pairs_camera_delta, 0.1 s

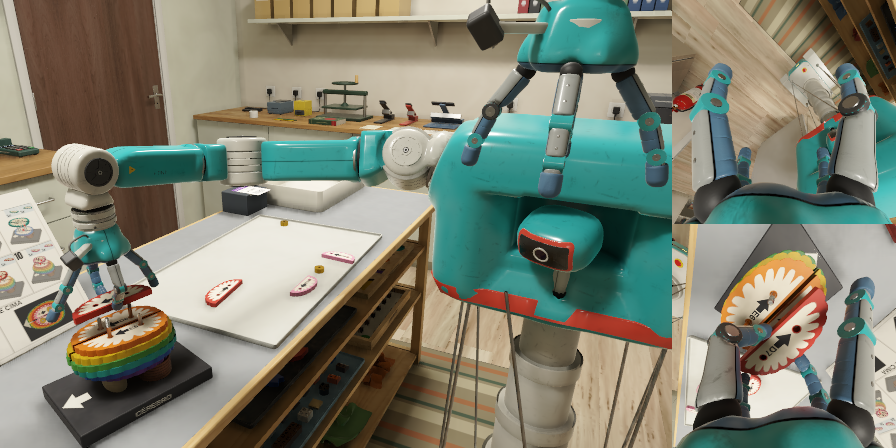R -366 119 777, 0 94 35, -74 -24 63, 38, tips 0 -26 122, 84 0 118, 0 25 122, -75 0 122. L 189 -52 412, -1 94 35, -89 -16 42, 126, tips 0 73 123, 73 0 123, 0 -73 123, -73 0 123. Base. Camera 550, 1 -94 -35

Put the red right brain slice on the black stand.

R: position x=+0 y=+2 z=+1 grip=-15 thumb thumb_x=+0 thumb_y=+31 thumb_z=-19 index index_x=+1 index_y=+0 index_z=+0 middle middle_x=+0 middle_y=-44 middle_z=-34 ring ring_x=-1 ring_y=+0 ring_z=+0 | base forward=+0 left=+0 turn_left=+0.0
